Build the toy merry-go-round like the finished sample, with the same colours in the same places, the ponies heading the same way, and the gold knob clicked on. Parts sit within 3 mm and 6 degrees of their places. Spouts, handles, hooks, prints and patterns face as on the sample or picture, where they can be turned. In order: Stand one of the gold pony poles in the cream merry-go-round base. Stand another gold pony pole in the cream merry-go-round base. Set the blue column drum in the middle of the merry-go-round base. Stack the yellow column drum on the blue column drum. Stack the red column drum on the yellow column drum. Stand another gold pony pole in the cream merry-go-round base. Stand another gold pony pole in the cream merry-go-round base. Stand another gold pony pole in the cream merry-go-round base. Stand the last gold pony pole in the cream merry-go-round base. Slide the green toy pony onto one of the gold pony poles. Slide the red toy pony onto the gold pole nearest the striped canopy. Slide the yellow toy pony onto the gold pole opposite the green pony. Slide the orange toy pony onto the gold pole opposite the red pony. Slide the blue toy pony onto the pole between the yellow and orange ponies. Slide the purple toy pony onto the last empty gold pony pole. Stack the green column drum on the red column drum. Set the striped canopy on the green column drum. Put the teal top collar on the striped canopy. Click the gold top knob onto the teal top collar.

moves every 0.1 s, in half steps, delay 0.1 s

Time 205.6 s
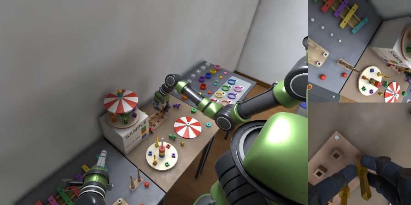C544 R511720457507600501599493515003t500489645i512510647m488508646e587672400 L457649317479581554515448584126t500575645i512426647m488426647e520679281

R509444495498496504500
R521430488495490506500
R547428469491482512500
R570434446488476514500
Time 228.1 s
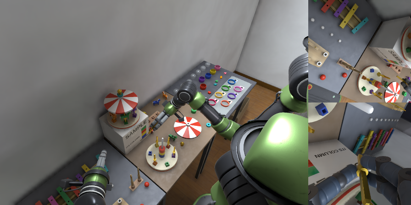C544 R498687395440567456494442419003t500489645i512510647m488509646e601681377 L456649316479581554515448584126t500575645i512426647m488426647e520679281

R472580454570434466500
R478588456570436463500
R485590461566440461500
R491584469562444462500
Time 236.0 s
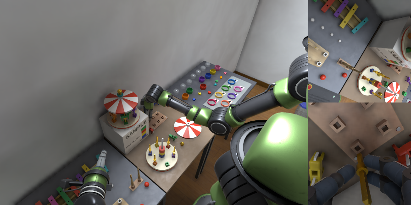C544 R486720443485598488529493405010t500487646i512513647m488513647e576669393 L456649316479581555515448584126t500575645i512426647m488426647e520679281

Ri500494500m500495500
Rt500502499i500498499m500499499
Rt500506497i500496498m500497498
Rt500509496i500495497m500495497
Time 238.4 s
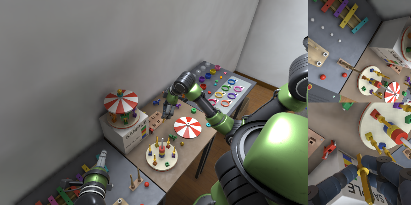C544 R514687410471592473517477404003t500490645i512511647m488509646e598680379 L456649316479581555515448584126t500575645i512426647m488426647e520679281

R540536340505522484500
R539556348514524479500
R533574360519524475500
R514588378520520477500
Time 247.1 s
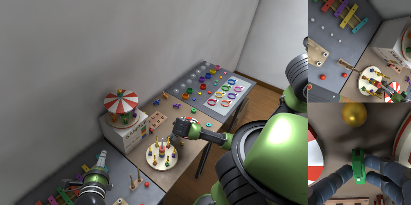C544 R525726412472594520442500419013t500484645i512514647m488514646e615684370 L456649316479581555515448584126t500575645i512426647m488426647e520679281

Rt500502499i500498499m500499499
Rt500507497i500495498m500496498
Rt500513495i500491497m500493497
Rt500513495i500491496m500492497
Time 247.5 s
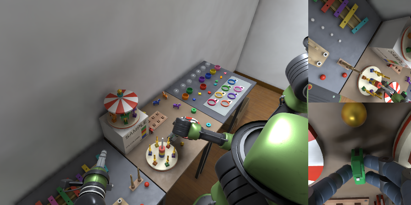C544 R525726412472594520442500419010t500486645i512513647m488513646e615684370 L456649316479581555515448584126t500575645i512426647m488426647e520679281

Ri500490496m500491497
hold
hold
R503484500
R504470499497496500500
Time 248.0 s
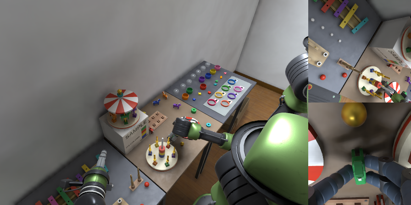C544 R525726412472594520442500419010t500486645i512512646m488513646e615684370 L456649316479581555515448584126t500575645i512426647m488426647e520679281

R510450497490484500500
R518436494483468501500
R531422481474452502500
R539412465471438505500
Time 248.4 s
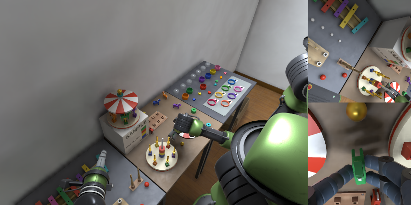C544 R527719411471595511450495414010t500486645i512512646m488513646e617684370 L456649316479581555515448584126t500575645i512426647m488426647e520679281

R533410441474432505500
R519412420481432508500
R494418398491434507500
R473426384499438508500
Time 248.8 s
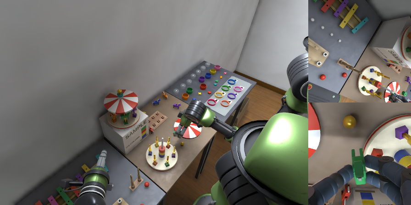C544 R531705402468594488483481403010t500486645i512512646m488513646e621684369 L457649316479581555515448584126t500575645i512426647m488426647e520679281

R452436376506440508500
R440446374509444508500
R436462382513448507500
R439478395515450506500
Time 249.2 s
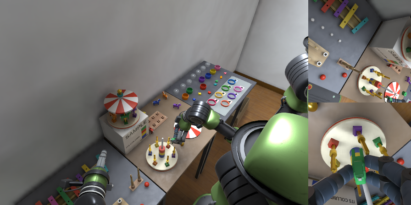C544 R524696385470593481512484402010t500486645i512512646m488513646e618684369 L456649316479581554515448584126t500575645i512426647m488426647e520679281

R454496422516456505500
R470506448514464505500
R485508471510476503500
hold
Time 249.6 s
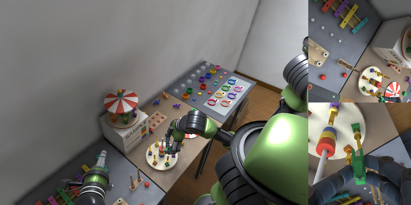C544 R516694371472594482536493407010t500486645i512512646m488513646e613683369 L456649316479581555515448584126t500575645i512426647m488426647e520679281

R499502496
hold
hold
hold
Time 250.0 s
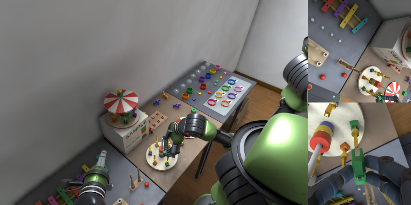C544 R515695369473595482541495409010t500486645i512512646m488513646e613683368 L456649316479581555515448584126t500575645i512426647m488426647e520679281

R511516504498500501500
R515532506
R515542506500500503500
R511540504500500503500
R505532504
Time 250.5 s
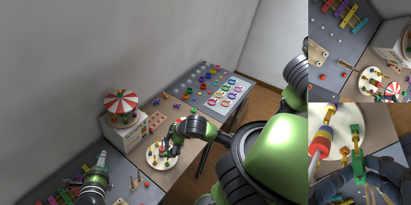C544 R516699370472594482542495409010t500486645i512512646m488513646e616684369 L456649316479581555515448584126t500575645i512426647m488426647e520679281

R504528502
R503532500
R503538500
R502546499
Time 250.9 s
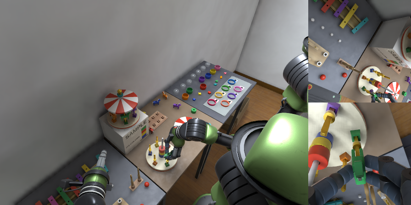C544 R517704370471594482542495409010t500486645i512512646m488513646e619684369 L456649316479581555515448584126t500575645i512426647m488426647e520679281

R502550499
R502544499
R501534502
hold
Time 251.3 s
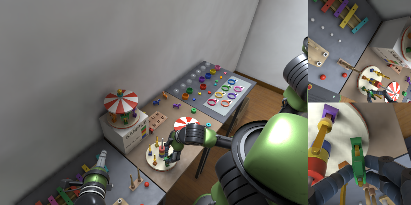C544 R516711370472594482542495409010t500486645i512512646m488513646e622684369 L456649316479581555515448584126t500575645i512426647m488426647e520679281

R503510500
hold
hold
R503500500t500508497i500492497m500493497
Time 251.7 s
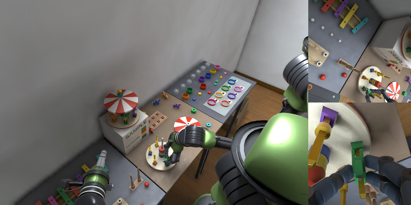C544 R516714370471594482542495409010t500486645i512512646m488513646e623684369 L456649316479581555515448584126t500575645i512426647m488426647e520679281

Rt500503499i500497499m500497499
Rt500499500i500501500m500501500
Rt500498500i500502500m500502500
Rt500497500i500503500m500504500
Rm500503500
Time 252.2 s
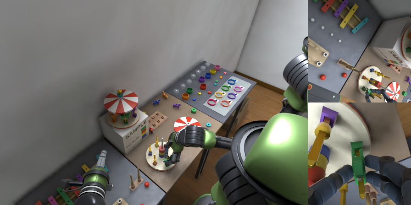C544 R516714370471594482542495409013t500485645i512514647m488514646e623684369 L456649316479581555515448584126t500575645i512426647m488426647e520679281

Rt500498500i500502500
Ri500503500
R502494499m500501500
R503472500t500499500
R503448500
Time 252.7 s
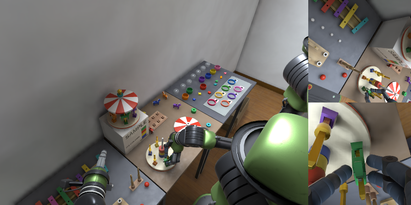C544 R516714370471594482542495409019t500482645i512518647m488517646e623684369 L456649316479581555515448584126t500575645i512426647m488426647e520679281

R506432505
R514430515
R532440538500498497500
R553454565501496492500
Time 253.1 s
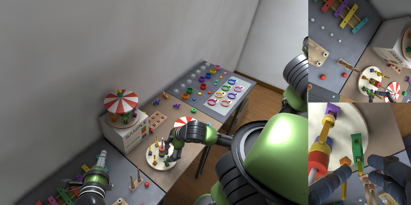C544 R517705371471594482542495409020t500481645i512518647m488518646e621684369 L456649316479581555515448584126t500575645i512426647m488426647e520679281

R568470591500488474500
R571482607501480459500
R552500609499472450500
R528518605496468450500t500495500i500505500m500505500
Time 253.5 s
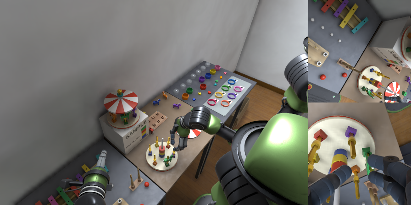C544 R526700383482596481545491411020t500481645i512518647m488518646e620684369 L457649316479581555515448584126t500575645i512426647m488426647e520679281

R492534605489464463500t500486500i500513500m500513500
R462544608481464482500t500479500i500521500m500521500
R435546616475466510500m500518500
R416544621471470535500t500489500
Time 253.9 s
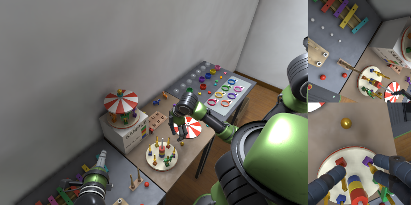C544 R527704399508596475557475422041t500470645i512528647m488528647e607683374 L456649316479581555515448584126t500575645i512426647m488426647e520679281

R401538617474478551500
R391532610478486553500
R385528589488492540500
R386526568
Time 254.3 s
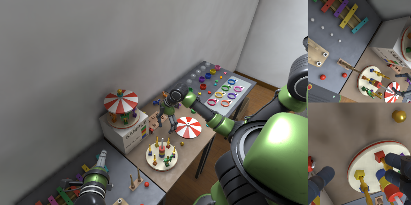C544 R513711417494592461572477435063t500460645i512539647m488539646e598680383 L457649317479581555515448584126t500575645i512426647m488426647e520679281

R403526542499500511500
R426524522
R455518507
hold
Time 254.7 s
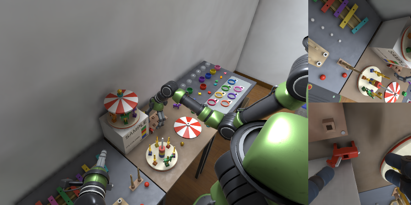C544 R496715426487590458575482437063t500459645i512539647m488539646e588675391 L456649317479581554515448584126t500575645i512426647m488426647e520679281

hold
hold
hold
R500514500
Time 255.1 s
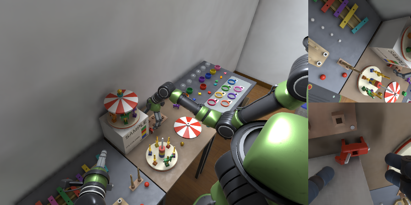C544 R493716426486590458575482437063t500459645i512539647m488539646e586674391 L457649316479581555515448584126t500575645i512426647m488426647e520679281

R500530500
R500542500
R502548499
R502542499501502502500
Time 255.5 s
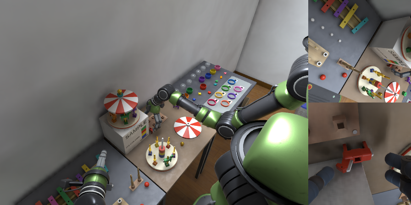C544 R493721426486590458575482437063t500459645i512539647m488539646e586675391 L456649316479581555515448584126t500575645i512426647m488426647e520679281

R502534499
R503522500
hold
hold
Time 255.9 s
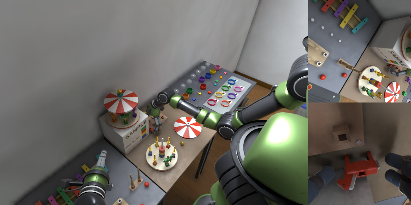C544 R493726426485590459575483436063t500459645i512539647m488539646e587675391 L456649316479581555515448584126t500575645i512426647m488426647e520679281

Rt500504500i500496500m500496500
Rt500505500i500495500m500495500
Ri500495500
Rt500505500i500495500m500495500
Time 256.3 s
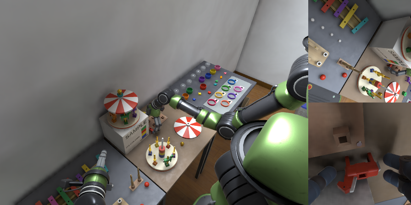C544 R493727426485590459575483436057t500463645i512536647m488536646e587675391 L456649316479581555515448584126t500575645i512426647m488426647e520679281

Rt500505500i500495500m500495500
Rt500505500i500495500m500495500
Rt500505500i500495500m500495500
Rt500505500i500495500m500495500
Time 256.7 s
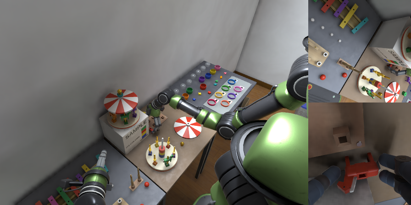C544 R493726426485590459575483436045t500469645i512531647m488531646e587675391 L456649316479581555515448584126t500575645i512426647m488426647e520679281

Rt500505500i500495500m500495500
Rt500505500i500495500m500495500
Rt500505500i500495500m500495500
Rt500499500i500495500m500501500
Rt500502499i500498499m500498499
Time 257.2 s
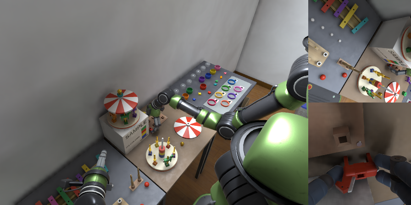C544 R493726426485590459575483436037t500473646i512526647m488527647e587675391 L456649316479581555515448584126t500575645i512426647m488426647e520679281

Rt500506498i500496498m500495498
Rt500508498m500495499
hold
Rt500506499
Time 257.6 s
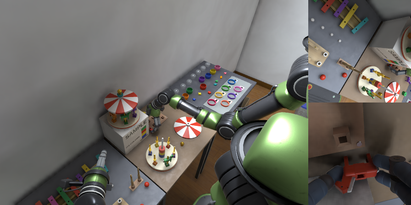C544 R493726426485590459575483436035t500473645i512525646m488527646e587675391 L456649316479581555515448584126t500575645i512426647m488426647e520679281

Rm500495499
hold
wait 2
R502484499
R506468498498498501500
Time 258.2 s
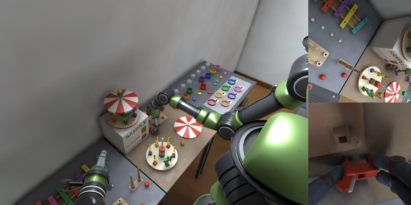C544 R493726426485590459575483436035t500474645i512524646m488527647e587675391 L456649316479581555515448584126t500575645i512426647m488426647e520679281

R521448491497496500500
R542432483494494499500
R570420466492490496500
R590410450490486497500
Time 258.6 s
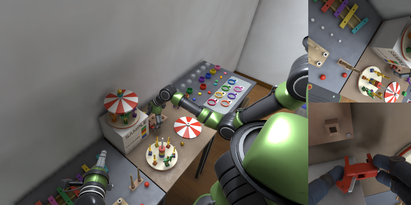C544 R496719425486589457576482438035t500474645i512524646m488527647e589676390 L456649316479581555515448584126t500575645i512426647m488426647e520679281

R597408430492484496500t500506499i500496500m500493499
R597408412496482498500t500507498
R583416398500482500500t500508498i500495499m500492498
R565428391506482501500
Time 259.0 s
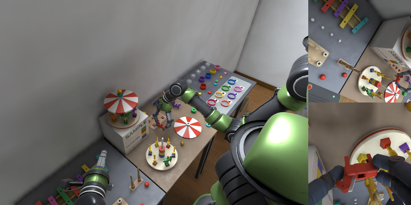C544 R511704414490588453581479444035t500474645i512524646m488527647e597679385 L457649316479581555515448584126t500575645i512426647m488426647e520679281

R545450402510482503500t500508498i500495499m500491498
R530474421512482503500
R518490448510488503500
hold
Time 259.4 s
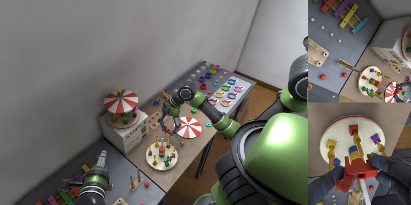C544 R518697399493590458586484451033t500474645i512522646m488527647e604682378 L457649316479581555515448584126t500575645i512426647m488426647e520679281

hold
hold
hold
R500514500503496498500t500506499i500501500m500493498
R499528498506494495500
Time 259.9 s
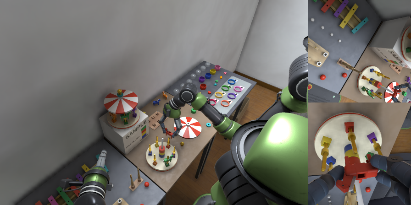C544 R518697397494591459587485452033t500474645i512522646m488527647e606682376 L456649317479581554515448584126t500575645i512426647m488426647e520679281

R499534498
R499532498i500499500
R503526500
R503524500
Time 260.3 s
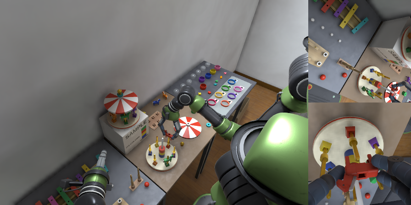C544 R518701397497592461587484454034t500475645i512523646m488528647e606682376 L456649316479581555515448584126t500575645i512426647m488426647e520679281

R503530500
R503538500
R502546499
R502548499501500502500
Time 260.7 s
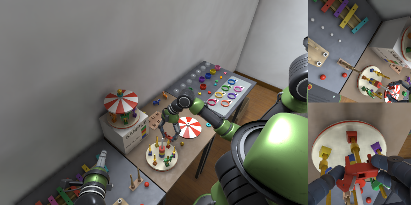C544 R518706397497592461588484454034t500474645i512523646m488528647e608683375 L456649316479581555515448584126t500575645i512426647m488426647e520679281

R502540499
R503530500
R503518500
hold
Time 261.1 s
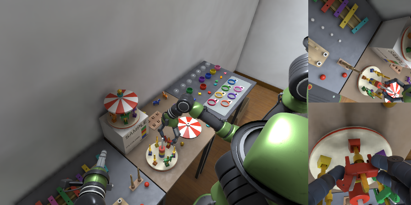C544 R518713397497592462588484454034t500474645i512523646m488528647e610683374 L456649316479581555515448584126t500575645i512426647m488426647e520679281

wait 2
Rt500504499m500494499
Rt500501500i500499500m500498500
Rt500499500i500501500m500501500
Rt500498500i500502500m500502500
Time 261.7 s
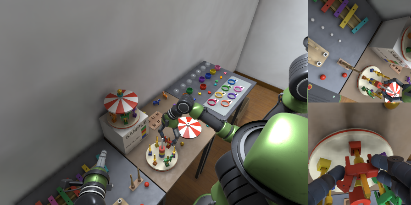C544 R518714397496592462588484454034t500474645i512523646m488528647e610683374 L456649316479581555515448584126t500575645i512426647m488426647e520679281

Rt500497500i500504500m500503500
Rt500495500i500505500m500504500
Rt500488500i500517500m500513499
Rt500488500i500519500m500515499
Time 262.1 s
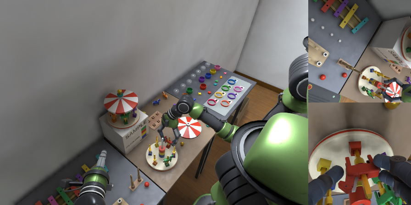C544 R518714397497592462588484454042t500470645i512526646m488532647e610683374 L456649316479581555515448584126t500575645i512426647m488426647e520679281

Ri500513500m500509500
Ri500505500m500501500
Ri500499500
hold
hold
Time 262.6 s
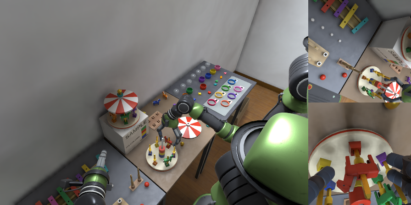C544 R518714397496592462588484454064t500460645i512541646m488541646e610683374 L456649316479581555515448584126t500575645i512426647m488426647e520679281

R503474500
R503448500
R500424503500504497500
R499418506498510494500
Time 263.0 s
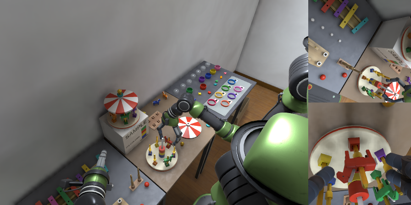C544 R518710397496592462588485454064t500460645i512540646m488540646e610683374 L456649316479581555515448584126t500575645i512426647m488426647e520679281

R491428517495520491500
R480448536495530486500
R466476564494540482500
R450500589494546479500
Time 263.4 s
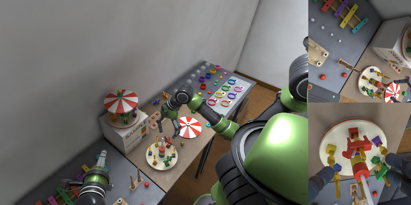C544 R516699400497592460581479445064t500460645i512540646m488540646e603682377 L457649316479581555515448584126t500575645i512426647m488426647e520679281

R439520611495550481500
R430532622498550481500t500504500i500496500m500496500
R427538628502548483500t500512500i500488500m500488500
R427538628506546485500t500512500m500488500
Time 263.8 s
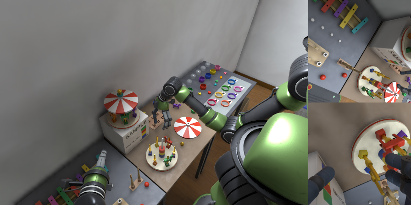C544 R504703420496591459558468425057t500463645i512537646m488537646e587676388 L456649317479581554515448584126t500575645i512426647m488426647e520679281

R426534626509546488500t500512500i500488500m500488500
R425530622511546491500t500512500i500488500m500488500
R425526619515544493500t500502500i500499500m500499500
R427522612518544497500t500505498i500496499m500496499
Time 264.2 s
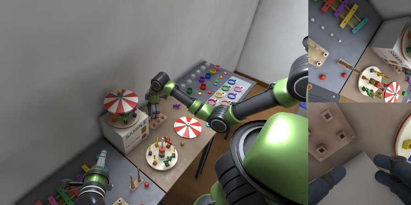C544 R492709439492593464536469412030t500477645i512523646m488524647e575667398 L456649316479581554515448584126t500575645i512426647m488426647e520679281

R432522601519544498500t500503500i500496500m500495500
R439524588520544500500t500504500i500497500m500496500
R453528567521540501500t500506499i500496499m500495499
R469530545520534502500t500499500i500500501m500500501
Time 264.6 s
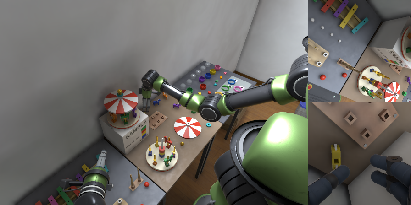C544 R482713455487596475513477404024t500480645i512521646m488521646e565657405 L456649317479581554515448584126t500575645i512426647m488426647e520679281

R484522525t500502500i500497500m500497500
R493512511507512502500t500498501i500499501m500499501
R500504503t500502500i500499499m500498499
Rt500499501i500499500m500501500
